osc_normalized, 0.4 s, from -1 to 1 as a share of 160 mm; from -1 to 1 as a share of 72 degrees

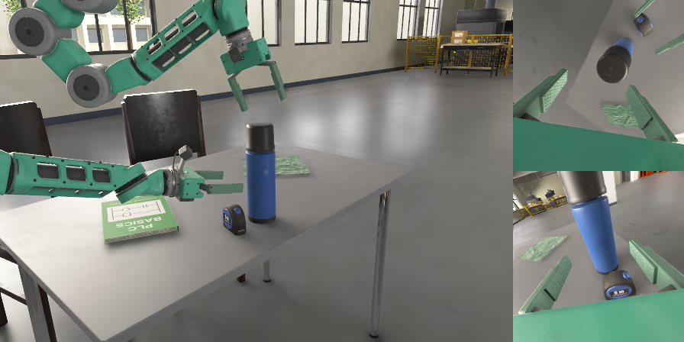R 301 288 858, 65 74 -18, 75 -66 0, 104. L 373 363 1053, 32 11 -94, -94 16 -30, 104. Base. Camera 692 -605 1202, -31 90 -31, 95 32 -2

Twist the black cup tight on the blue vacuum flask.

done
